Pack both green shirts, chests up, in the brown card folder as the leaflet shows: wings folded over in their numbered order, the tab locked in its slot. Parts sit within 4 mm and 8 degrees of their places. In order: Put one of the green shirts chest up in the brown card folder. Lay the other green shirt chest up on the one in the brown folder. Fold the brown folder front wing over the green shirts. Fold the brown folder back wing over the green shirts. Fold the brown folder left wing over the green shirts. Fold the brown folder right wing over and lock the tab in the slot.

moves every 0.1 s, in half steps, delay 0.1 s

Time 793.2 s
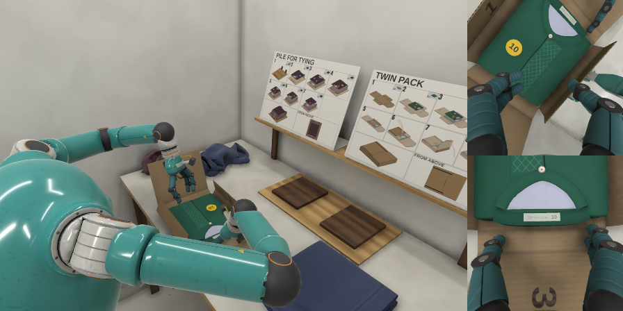C527 R492683442476588541584497555126t500426645i512573647m488573647e518615347 L454658476525595485460496408069t500544644i512457645m488458645e374622517

L455506454537576479500
L456512456533572480500
L474534476520544489500
L493552494
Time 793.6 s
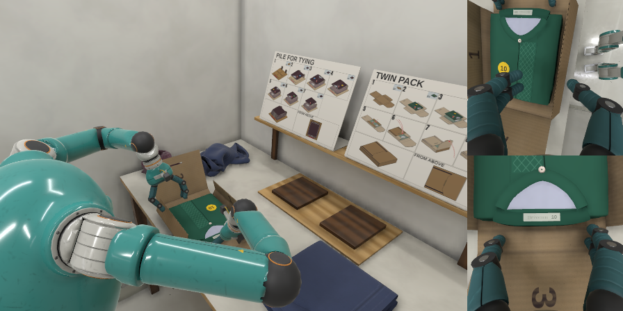C527 R492683442476588541584497555126t500426645i512573647m488573646e518616347 L446659468533594494423524441069t500544644i512457645m488458645e370621518

L502538501500502500500
hold
L500500500
Rm500499501
L502500501
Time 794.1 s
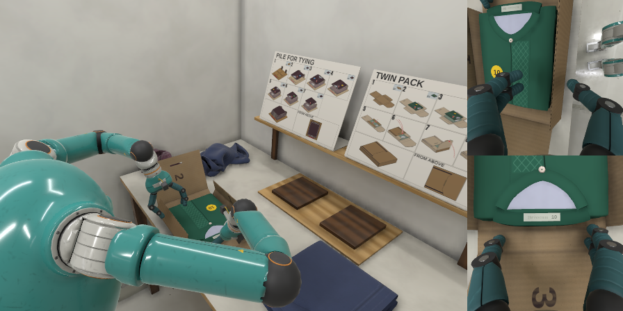C527 R492683442476588541584497555126t500426645i512573647m488573646e518615347 L445666467534594494419527447069t500544644i512457645m488458645e368625518

L514498508
Rt500502501 L526496518
L531498521
L531504521
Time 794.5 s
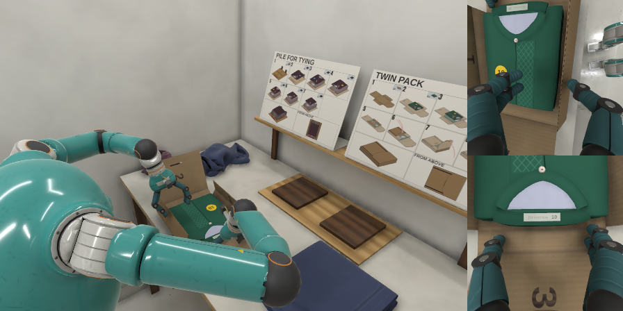C527 R492683442476588541584497555126t500426646i512573647m488573647e518615347 L448665469534594494419526447069t500544644i512457645m488458645e369624518

L532508520
L530512519t500500501
L528516518
L525520515
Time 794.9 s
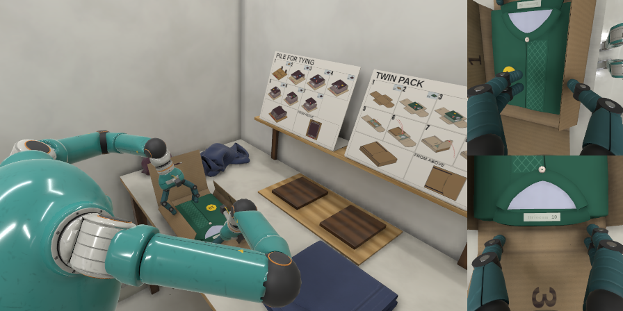C527 R492683442476588541584497555126t500426646i512573647m488573647e518615347 L455667474534594494419526447070t500544644i512457645m488458645e372624517

L520522512
L516522511
L510518507
L505514504
